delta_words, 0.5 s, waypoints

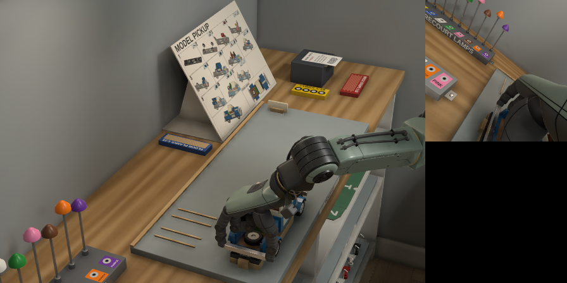R 55 872 1084, -1 100 0, -90 -1 44, 58, tips 20 5 149, 20 110 150, 8 54 76, -13 52 67. Camera 937, -1 50 87, 100 2 0

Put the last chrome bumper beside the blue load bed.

R down 7 away 1 close 15t501516500i501485501m500499500r500500500
